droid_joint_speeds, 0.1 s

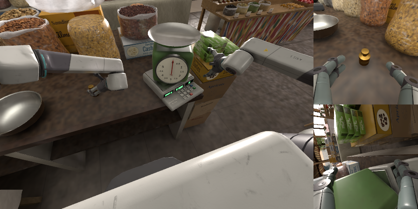R joints 116 97 -119 115 -134 43 50, 544 -505 1178, 81 -18 -55, -54 12 -83, 126, tips 0 -75 145, 12 74 147, -12 74 147. L joints 104 7 -128 79 -123 82 35, 643 143 1101, 64 56 -53, 68 -74 4, 95, tips 0 57 146, 12 -55 147, -12 -55 147. Torso joints 421. Camera 67 -27 1594, 56 -19 -81, -32 -95 0

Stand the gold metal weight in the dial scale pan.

[0.02, 0.06, 0.04, 0.03, 0.06, 0.02, -0.09, 0.00, 0.000, 0.000, 0.000, 0.000, 0.000, 0.000, 0.000, 0.000, 0.000, -0.08, 0.09, 0.05, -0.07, -0.12, -0.07, -0.14, 0.24, 0.000, 0.000, 0.000, 0.000, 0.000, 0.000, 0.000, 0.000, 0.000, -0.018]
